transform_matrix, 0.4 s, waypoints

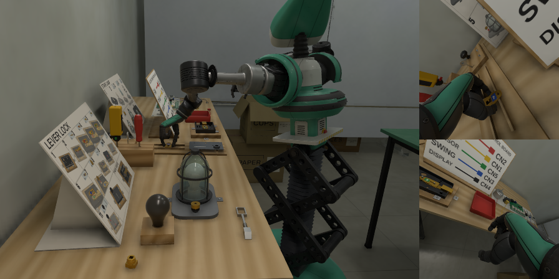R 538 -268 158, 1 0 -100, 87 49 1, 34, tips 15 13 125, 15 80 126, 6 44 74, -10 40 66, -21 39 59. L 467 348 24, -14 15 -98, -73 -68 0, 13, tips 14 -27 125, 15 -66 126, 6 -43 74, -10 -41 66, -22 -39 59. Base. Camera -545 1264 488, 61 -73 -31, -76 -65 4
right matrix: -0.492 0.870 0.013 0.538 0.870 0.492 -0.001 -0.268 -0.008 0.011 -1.000 0.158; gripper: 0.034; thumb: 0.015 0.013 0.125; index: 0.015 0.080 0.126; middle: 0.006 0.044 0.074; ring: -0.010 0.040 0.066; little: -0.021 0.039 0.059
left matrix: 0.665 -0.733 -0.144 0.467 -0.716 -0.681 0.153 0.348 -0.209 0.001 -0.978 0.024; gripper: 0.013; thumb: 0.014 -0.027 0.125; index: 0.015 -0.066 0.126; middle: 0.006 -0.043 0.074; ring: -0.010 -0.041 0.066; little: -0.022 -0.039 0.059
base: 0.000 0.000 0.000

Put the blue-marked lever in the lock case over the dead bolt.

right matrix: -0.492 0.870 0.013 0.538 0.870 0.492 -0.002 -0.267 -0.008 0.010 -1.000 0.158; index: 0.016 0.081 0.126; ring: -0.010 0.040 0.065
left matrix: 0.666 -0.733 -0.143 0.467 -0.716 -0.681 0.154 0.346 -0.210 0.000 -0.978 0.029; gripper: 0.000; thumb: 0.015 -0.036 0.123; index: 0.016 -0.059 0.124; middle: 0.006 -0.044 0.071; ring: -0.010 -0.041 0.063; little: -0.021 -0.039 0.056
